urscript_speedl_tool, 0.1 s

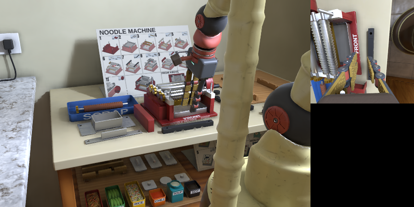R 116 345 837, -10 96 28, 34 30 -89, 25. Camera 432, 0 38 92, 100 0 0

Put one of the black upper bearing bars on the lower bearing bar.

speedl(in_tool([-0.021, 0.033, 0.074, -0.13, 0.02, 0.01]), a=5)
rq_move(206)
